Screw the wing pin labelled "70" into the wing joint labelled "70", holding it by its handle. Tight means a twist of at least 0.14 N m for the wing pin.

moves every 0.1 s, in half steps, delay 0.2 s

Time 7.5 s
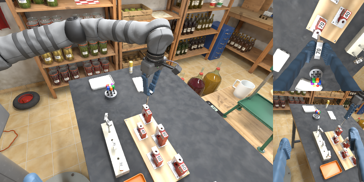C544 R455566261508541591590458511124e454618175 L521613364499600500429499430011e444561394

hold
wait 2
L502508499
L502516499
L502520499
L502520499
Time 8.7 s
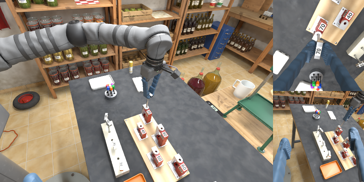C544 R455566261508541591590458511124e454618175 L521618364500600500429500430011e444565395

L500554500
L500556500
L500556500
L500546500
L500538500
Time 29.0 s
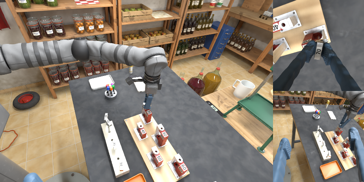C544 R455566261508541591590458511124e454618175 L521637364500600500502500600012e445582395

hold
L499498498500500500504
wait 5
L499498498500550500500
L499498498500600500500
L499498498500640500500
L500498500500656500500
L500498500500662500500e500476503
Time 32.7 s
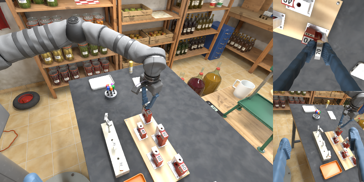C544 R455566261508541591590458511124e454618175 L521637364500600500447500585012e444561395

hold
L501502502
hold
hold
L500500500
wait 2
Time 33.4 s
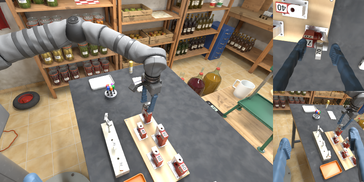C544 R455566261508541591590458511124e454618175 L521637364500600501458499591051e444561394

L500500500500450500500
L500500500499400498500
L500500500499360498500e499516506
L500500500499346498500e499518506
L500500500500340500500e499518506
L500500500500338500500
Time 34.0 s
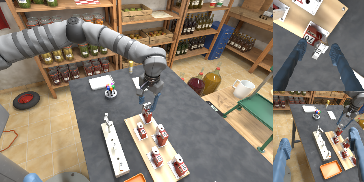C544 R455566261508541591590458511124e454618175 L521637364500600500419500558051e444561394

L500500500502338499500
L500500500502338499500
L500500500502338499500
L500502500500336500500
L500500500500336500500
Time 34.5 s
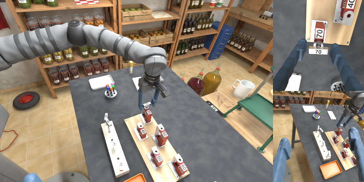C544 R455566261508541591590458511124e454618175 L521636364500600501412500453051e444564395

L500500500502336499500
L500500500502338499500e499524506
L500500500502338499500
L500500500502338499500
L500500500502336499500
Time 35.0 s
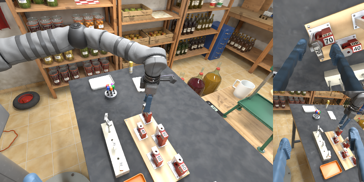C544 R455566261508541591590458511124e454618175 L521637364500600501504501400051e444568396

L500502500502336499500
L500500500500336497500
L500500500499338498500
L500500500499338498500
L500500500500338500500
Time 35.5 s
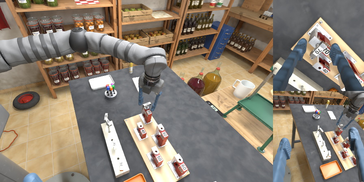C544 R455566261508541591590458511124e454618175 L521637364500600501592500461051e444572396

L500502500500336500500
L500500500500336500500e502532496
L500500500500338500500
L500500500500338500500
L500500500500346500460
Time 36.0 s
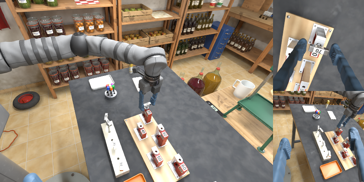C544 R455566261508541591590458511124e454618175 L521637364500600500575500566051e444577396

L500500500500386500460
L500502500500434500460
L500500500500472500464
hold
hold
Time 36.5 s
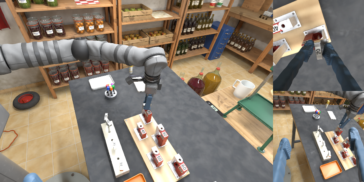C544 R455566261508541591590458511124e454618175 L521637364500600500504500600012e444582395

hold
L500498500502500499496
hold
hold
L500498500500500500500
hold
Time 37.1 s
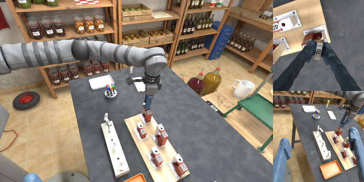C544 R455566261508541591590458511124e454618175 L521637364500600500502500600012e444582395

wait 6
L500496500
hold
hold
L500496500500550500500
L500496500500600500500
L500496500500640500500
L500496500501654502500
L500496500501660502500
L500496500501662502500
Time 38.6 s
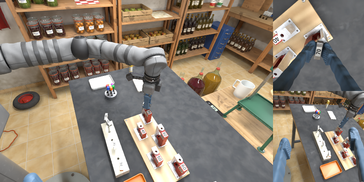C544 R455566261508541591590458511124e454618175 L521637364500600500541500591012e444580396

L500496500500662500500
L500496500500662500500e500478500
L500496500500662500500
L500496500500664500500
L500496500501664502500
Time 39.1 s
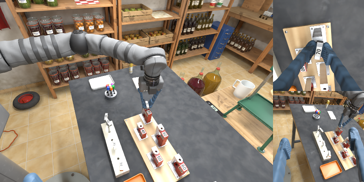C544 R455566261508541591590458511124e454618175 L521637364500600500600500504012e444574396

L500496500501664502500
L500496500501662502500
L502496499498662501500
L502496499498662501500
L500498500498664501500
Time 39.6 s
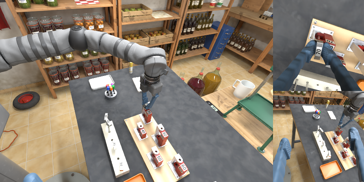C544 R455566261508541591590458511124e454618175 L521637364500600501547501412012e444570396

L500498500500664500500
L500496500500664500500
L500498500500664500500
L502498499500664500500e502488496
L500498497501662502500e502490496
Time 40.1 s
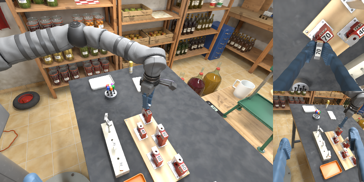C544 R455566261508541591590458511124e454618175 L521637364500600500441500419012e444566396

L500498500501662502500
L500498500501662502500
L500498500500664503500
L499498498500664503500
L499498498498656501539
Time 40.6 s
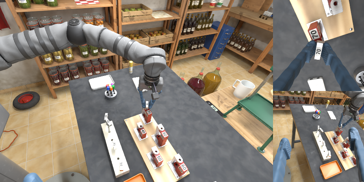C544 R455566261508541591590458511124e454618175 L521637364500600501402500518012e444563395

L499498498500614500500
hold
hold
L501500502
L501500502
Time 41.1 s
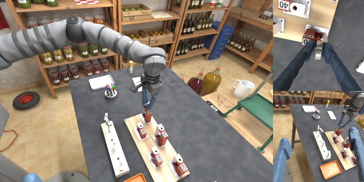C544 R455566261508541591590458511124e454618175 L521637364500600500454500589028e444561395

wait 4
L500502500
hold
hold
L500502500500452500500
L500500500500402500500
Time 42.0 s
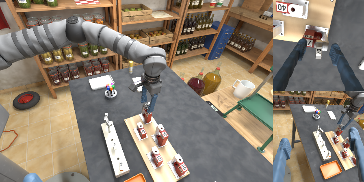C544 R455566261508541591590458511124e454618175 L521637364500600501457500590051e444561394

L500500500500362500500
L500500500500346500500
L500500500500340500500
L500500500500338500500e499520506
L500500500502336499500
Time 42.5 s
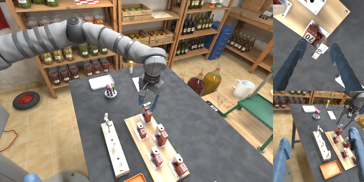C544 R455566261508541591590458511124e454618175 L521637364500600501413499549051e444562394

L500500500502336499500
L500500500502338499500
L500502500502338499500
L500500500500338497500
L500500500500336497500
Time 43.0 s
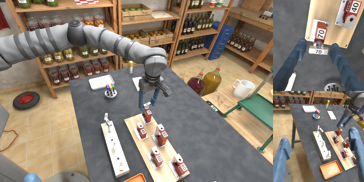C544 R455566261508541591590458511124e454618175 L521637364499600501418500443051e444565395

L500500500500336497500
L500502500500336500500
L500500500500338500500
L500500500500338500500e501526502
L500500500500338500500
